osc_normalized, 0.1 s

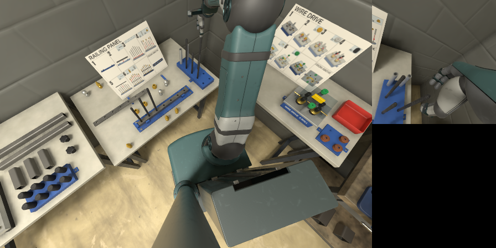R 673 -121 314, -1 0 -100, 98 -22 -1, 46, tips 15 16 124, 24 77 125, 6 77 125. Base. Camera -6 157 814, 35 -10 -93, -28 -96 0

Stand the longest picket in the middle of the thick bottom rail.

[0.006, -0.007, -0.001, 0.000, 0.000, 0.000, 0.05, 0.000, 0.000, 0.000, 0.000, 0.000, 0.000, 0.000, 0.000, 0.000, 0.000, 0.000, 0.000]
